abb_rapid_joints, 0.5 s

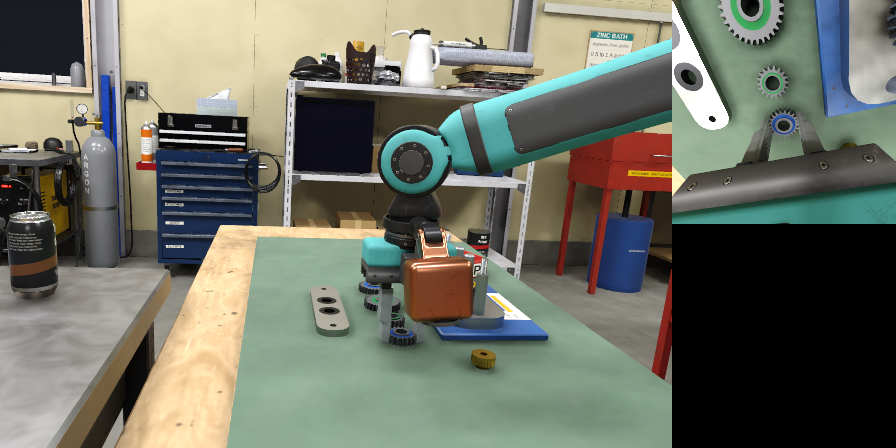R joints 42 12 99 0 68 -112, 582 -468 826, 0 0 -100, -94 34 0, 34. Camera 951 54 1098, -44 -87 -21, -90 44 5
MoveAbsJ [42.0,12.3,99.2,0.3,68.3,-112.3], vmax, fine, tool0;
g_MoveTo 34.3;

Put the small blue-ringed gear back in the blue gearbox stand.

MoveAbsJ [42.7,10.0,92.7,0.2,77.1,-112.9], vmax, fine, tool0;
g_MoveTo 1.1;
